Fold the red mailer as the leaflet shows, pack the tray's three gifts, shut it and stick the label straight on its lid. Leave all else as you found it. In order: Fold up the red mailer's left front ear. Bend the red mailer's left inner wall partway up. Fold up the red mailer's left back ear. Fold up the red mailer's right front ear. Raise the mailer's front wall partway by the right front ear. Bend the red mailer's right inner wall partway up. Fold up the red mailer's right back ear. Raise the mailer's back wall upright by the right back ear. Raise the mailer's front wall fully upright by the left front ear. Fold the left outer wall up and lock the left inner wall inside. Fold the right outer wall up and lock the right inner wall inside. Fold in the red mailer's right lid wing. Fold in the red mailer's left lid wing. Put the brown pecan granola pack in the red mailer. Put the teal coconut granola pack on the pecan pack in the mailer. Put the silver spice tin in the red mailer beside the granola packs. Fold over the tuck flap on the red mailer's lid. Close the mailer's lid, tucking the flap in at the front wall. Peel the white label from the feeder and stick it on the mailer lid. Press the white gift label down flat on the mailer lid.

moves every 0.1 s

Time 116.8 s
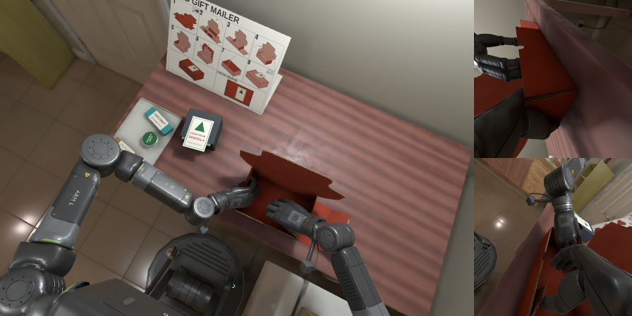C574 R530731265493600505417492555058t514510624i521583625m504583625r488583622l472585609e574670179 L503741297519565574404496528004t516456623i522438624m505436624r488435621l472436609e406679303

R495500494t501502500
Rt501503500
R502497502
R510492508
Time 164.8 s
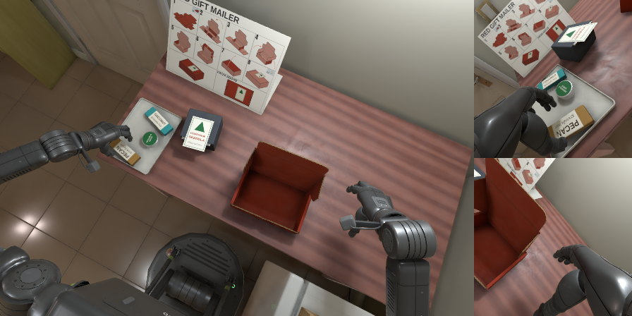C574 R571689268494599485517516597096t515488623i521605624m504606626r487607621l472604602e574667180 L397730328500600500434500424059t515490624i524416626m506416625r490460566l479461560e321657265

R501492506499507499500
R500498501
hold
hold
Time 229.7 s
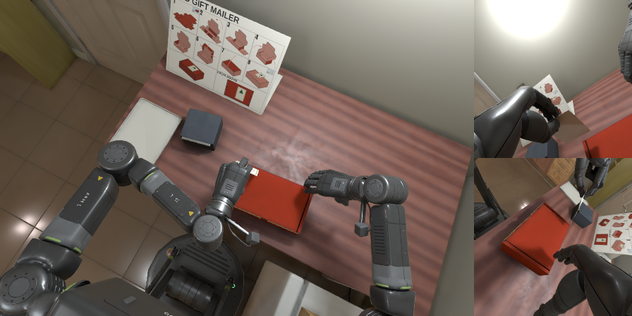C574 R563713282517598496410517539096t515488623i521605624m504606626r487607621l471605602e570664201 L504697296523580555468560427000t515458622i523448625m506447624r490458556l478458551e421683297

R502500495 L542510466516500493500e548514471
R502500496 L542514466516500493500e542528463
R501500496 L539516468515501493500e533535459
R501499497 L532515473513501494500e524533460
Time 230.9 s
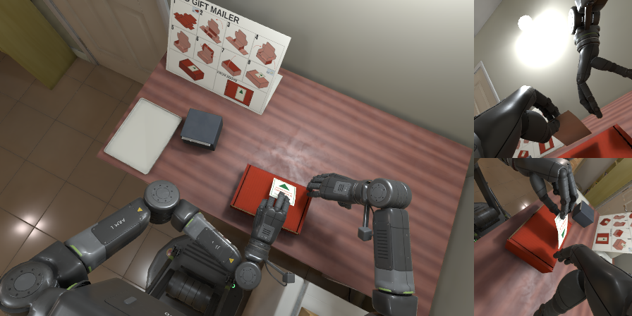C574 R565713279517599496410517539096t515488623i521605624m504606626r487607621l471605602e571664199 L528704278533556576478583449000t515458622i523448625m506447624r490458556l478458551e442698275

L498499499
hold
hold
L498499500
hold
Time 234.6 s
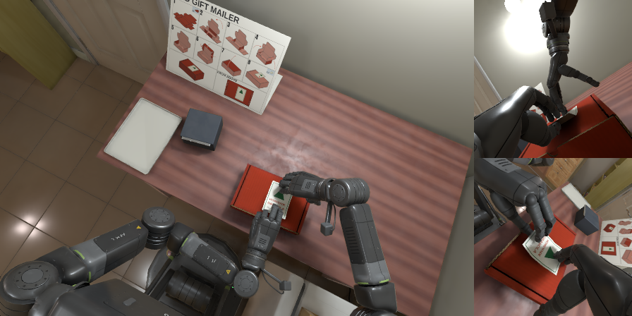C574 R545723284515599498409514539096t515488623i521605624m504605625r487607621l471605602e569670202 L525721271527567569476574438005t514464623i523444624m507443624r490457556l478458551e436717260

Lt501524501i501483501m500483501r500501505l501502505
Lt501529500i500481501m500482501r500501504l500501504
Rm499506500 Lt501527498i500485500m500486500r500501506l501501506
Rm498506500 Lt500524498r500501505
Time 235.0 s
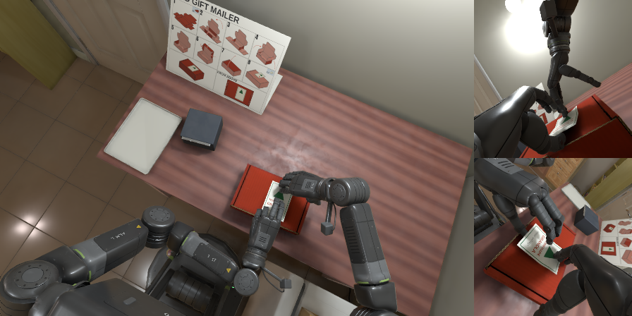C574 R545723284515599498409514539096t515488623i521605624m505605625r487607621l471605602e569670202 L525721272527566570476575438050t516485623i524420625m507420625r490459563l479460557e436716260

Rm498506500 Lt502523498r500501504l501501503
Lt501521498r500500502
Rm498506500 Ll500500501
hold
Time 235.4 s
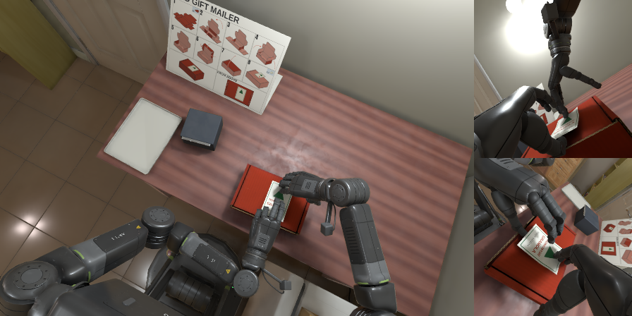C574 R545723284515599498409514539096t515488623i521605624m504606625r487607621l471605602e569670202 L525720271527567569476575438057t515490623i524418625m507418625r490460566l479461559e436716260

Rm498506500
hold
Lt501515498
Lt502512498
Lt502511499
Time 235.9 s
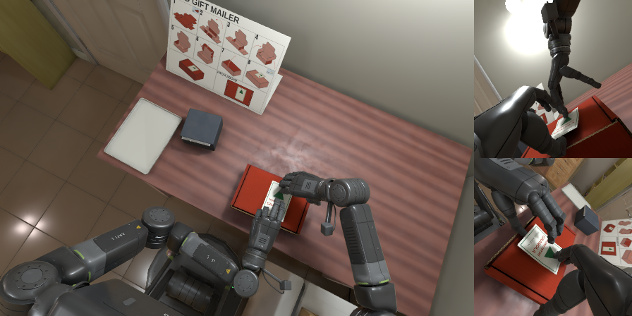C574 R545723283515599498409514539096t515488623i521605624m504606625r487607621l471605602e569670202 L525720271527567569476574438056t515490622i524418625m507418625r490460566l479461560e436716260

Lt502511499
hold
hold
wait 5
Rm499506499
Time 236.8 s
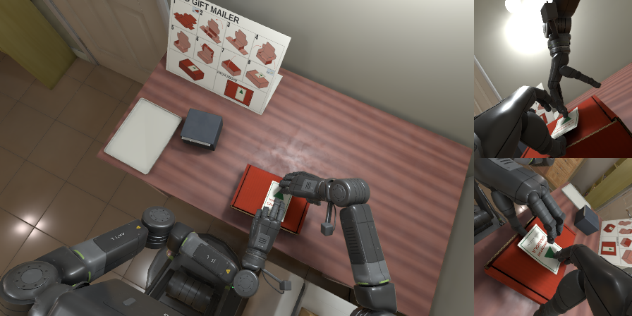C574 R545723283515599498409514539096t515488623i521605624m504606625r487607621l471605602e569670202 L525720271527567569476574438056t515489622i524418625m507418625r490460566l479461560e436716260

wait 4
Rm499506500
hold
hold
hold
Rm499506501
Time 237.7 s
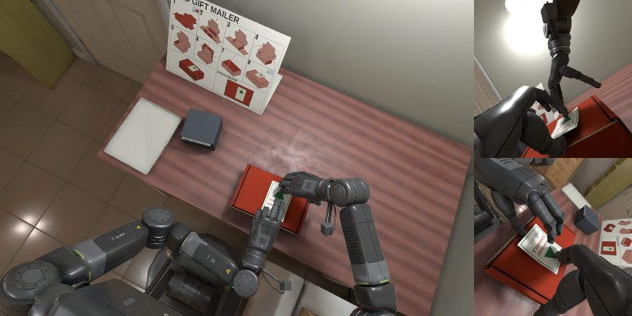C574 R546723283515599498409514539096t515488623i521605624m504607625r487607621l471605602e569670202 L525720271527567569476574438056t515489622i524418625m507418625r490460566l479461560e436716260

hold
hold
hold
hold
Rm498506499
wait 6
L499503500499500501500
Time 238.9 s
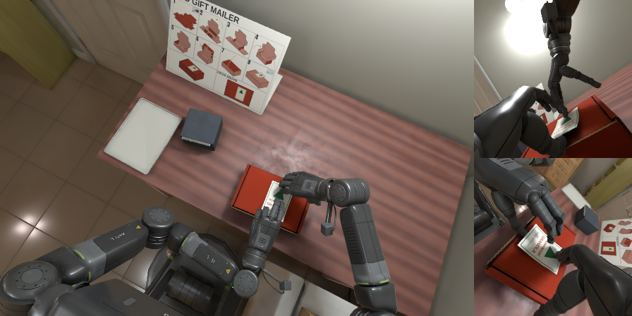C574 R546723283515599498409514539096t515488623i521605624m504606625r487607621l471605602e569670202 L525720271527567569476574438056t515489622i524418625m507418625r490460566l479461560e436716260

L500502503492500503500
L502500506485500505500e506494504
L502499506482500507500e509486511
L501498506481500507500e511481515
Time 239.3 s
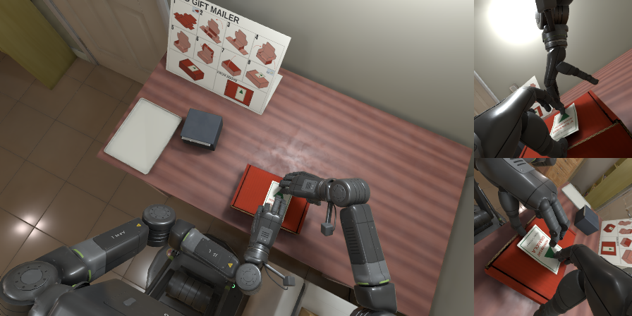C574 R546723283515599498409514539096t515488623i521605624m504607625r487607621l471605602e569670202 L525721272523577559472564428059t517493621i524418625m507418625r490460566l479461560e438714262

L501499506481500507500e509482514
L501499506481500507500t499505499e509483512
Rm499505500 L501500506482500507500e508485510
L501500505483500506500t498498501e507485509
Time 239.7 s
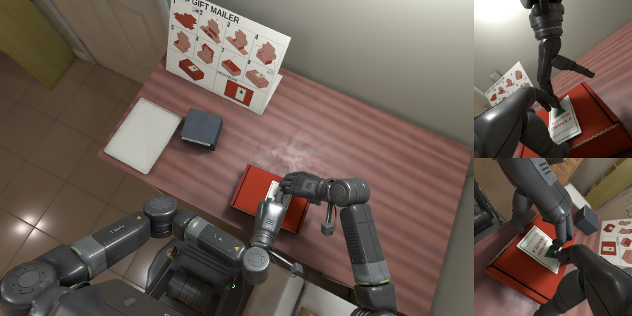C574 R546723283515599498409514539096t515488623i521605624m504607625r487607621l471605602e569670202 L526722274512594533466535413066t517499621i524418625m507418625r490460566l479461560e442707268

L501501504485500505500t499490503e506485509
L501501503487500504500t499489503e505486509
L499501502491500503500t499493502e503490507
L498501500494500502500e502493505
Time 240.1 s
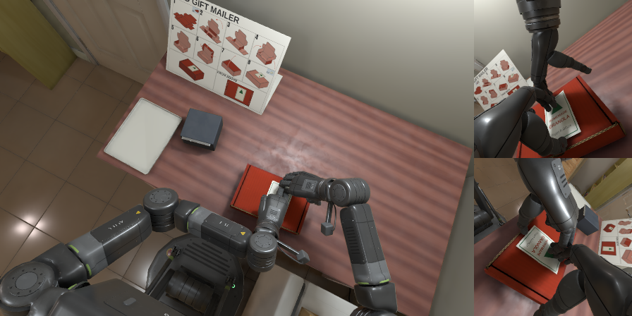C574 R546723284515599498409514539096t515488623i521605624m504607625r487607621l471605602e569670202 L526723274506599515464517408056t515489624i524418625m507418625r490460566l479461560e443701272

L498501499t500499500
L498501497e502495503
L498501496e502493504
L497500497e501494504
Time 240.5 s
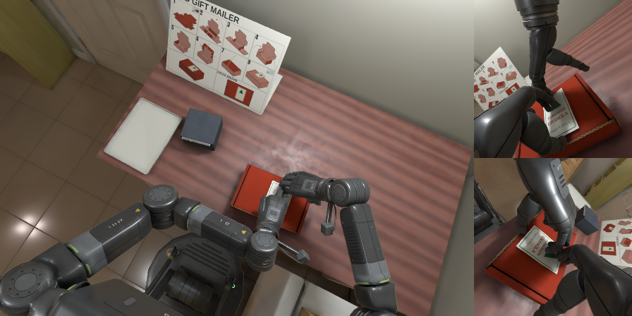C574 R546723284515599498409514539096t515488623i521605624m504607625r487607621l471605602e569670202 L526723272505599513464514408055t515488624i524418625m507418625r490460566l479461560e443699273

Le501497502
hold
Rm498505500 L499499500
hold
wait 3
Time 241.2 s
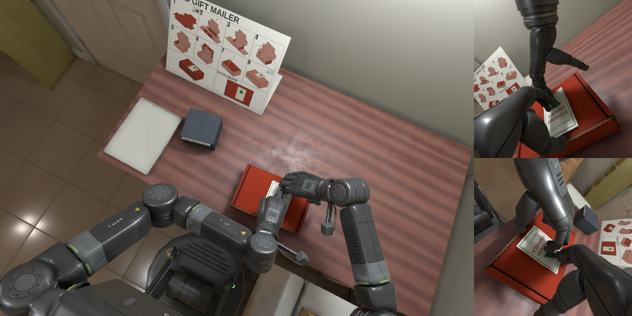C574 R546723283515599498409514539096t515488623i521605624m504607625r487607621l471605602e569670202 L525723272505599513464514408055t515488624i524418625m507418625r490460566l479461560e443699274

L500500502
hold
hold
hold
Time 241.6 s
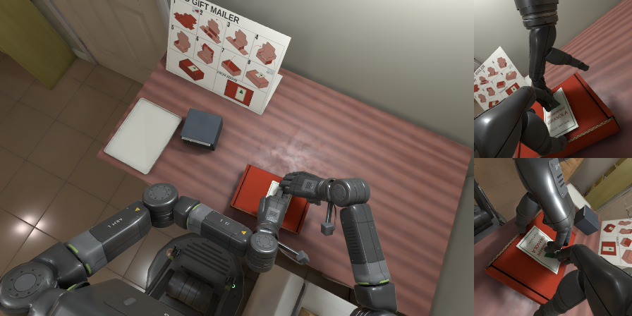C574 R546723283515599498409514539096t515488623i521605624m504607625r487607621l471605602e569670202 L526723272505599513464514408055t515488624i524418625m507418625r490460566l479461560e443699274

Rm498504500 L493501498497502501500t500505500i500494500m500494500e497497506
L489504495495504502500t500508500i500492500m500492500e493495511
L490506495496503502500i500493500m500493500e494495510
L494507496e498496505
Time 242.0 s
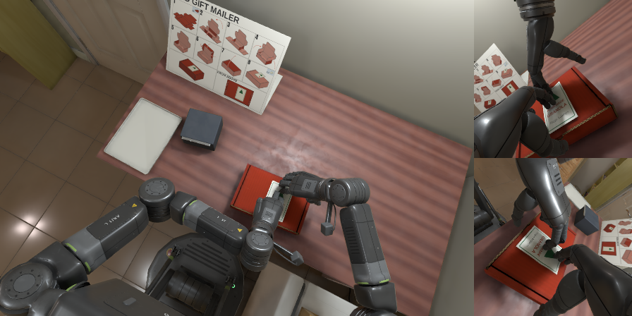C574 R545723284515599498409514539096t515488623i521605624m504606625r487607621l471605602e569670202 L523725270504600508461509408069t515495624i524411625m507411625r490460566l479461560e441697277

L498507497e500496503
L499506497e500495503
L497505493e501494503
L494504488e502492504
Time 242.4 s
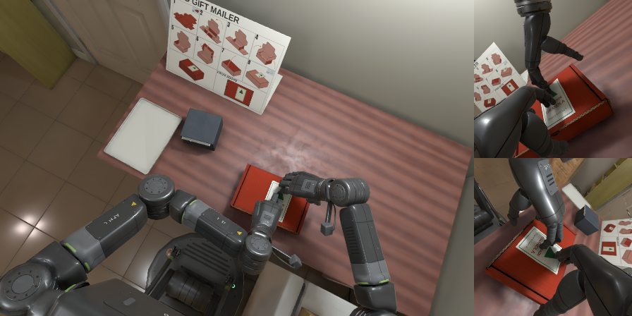C574 R545723283515599498409514539096t515488623i521605624m504606625r487607621l471605602e569670202 L521727268504600509461510408073t515496624i524410625m506406625r490460566l479461560e441695279

Rm499505500 L493503485m500504501e503491504
L493502485m500505501e504490503
L492502485m500507501e504489503
L492503485e504490502
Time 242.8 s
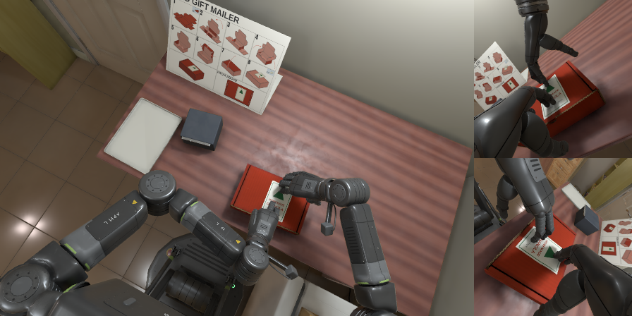C574 R546723284515599498409514539096t515488623i521605624m504607625r487607621l471605602e569670202 L519727262504599509461510408073t515496624i524410625m507406625r490460566l479461560e443690281

R498504498 L495504490m499508500e503495500
R497503495 L497506494e501500499
R495502491 Lm500508500
R493503486 Lm500509501
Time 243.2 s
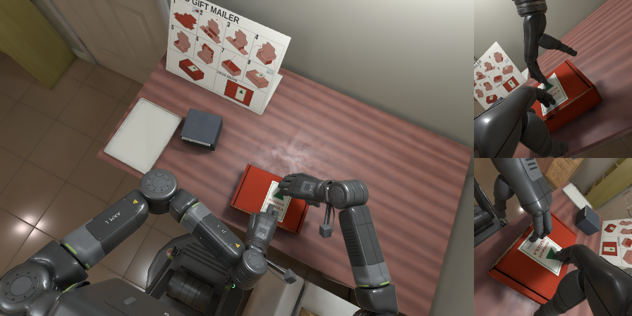C574 R544723282516599498409515540096t515488623i521605624m501609625r487607621l471605602e570670201 L518727261504599510461511409074t515496624i524410625m506406625r490460566l479461560e444688281

R493503483m502502500 Lm500510501
R494503484 Lm500511501
R498502496m503498501
R503502509m504497501e497497511 Lm500512501
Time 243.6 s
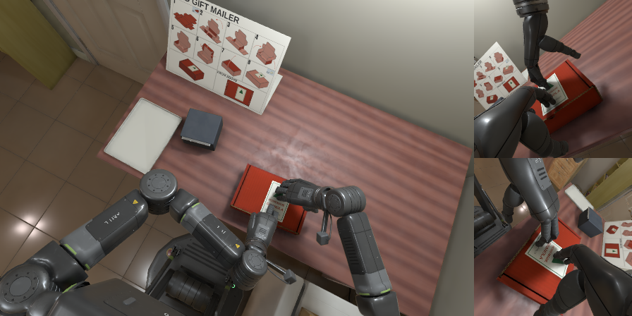C574 R543723278516599498409515540096t515487623i521605624m504611625r487607621l471605602e571670197 L518727260504599510461511409073t515496624i524410625m506407625r490460566l479461560e444688281

R506502517m503496501 Lm500513501
R508502519m500495501
R509502519 Lm499512500
R509500517499501498500m498495501 L498503499497501500500
